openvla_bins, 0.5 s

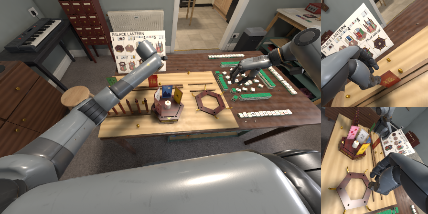R 380 -128 530, 0 52 85, -90 -38 23, 11, tips 17 33 123, 25 60 125, 6 60 124, -13 40 67. L -55 -238 705, 0 53 85, 7 84 -53, 17, tips 17 -30 123, 25 -64 124, 6 -63 124, -13 -40 66. Base. Head -8 58. Camera 646, 0 -54 -84

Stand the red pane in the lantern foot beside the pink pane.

128 128 128 128 128 128 27 128 128 128 128 128 128 128 128 128 128 128 128 129 143 152 129 131 129 45 128 128 128 128 128 128 128 128 128 128 128 128 128 128 128 128 128
